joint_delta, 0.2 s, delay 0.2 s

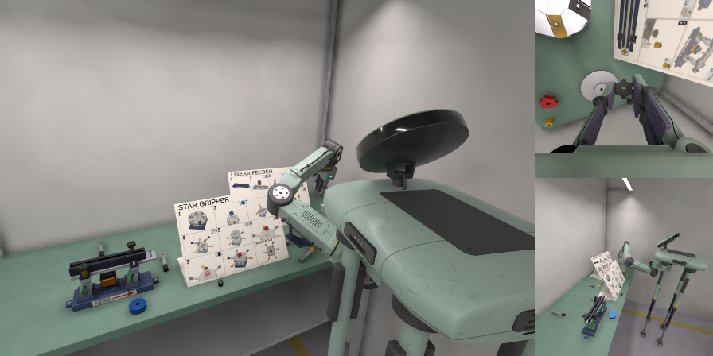R joints -49 109 65 100 -94 -94 22, 768 -49 1070, 43 -4 -90, 88 22 41, 26. Torso joints 605. Base. Camera -461 476 1580, 92 -19 -33, -20 -98 3

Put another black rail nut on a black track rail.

R431522477479472473185474
